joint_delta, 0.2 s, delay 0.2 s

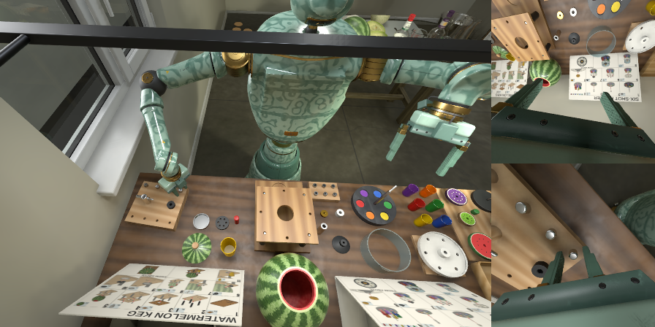R joints 61 76 -82 96 -123 76 128, 395 -463 47, 1 0 -100, -81 59 0, 36. L joints 110 62 -75 118 124 -106 71, 472 249 421, 47 -16 -87, 34 94 1, 110. Torso joints 361. Base. Camera 810 -176 877, -56 -2 -83, -5 100 1

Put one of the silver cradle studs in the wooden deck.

R502497499500493507501473 B500500500
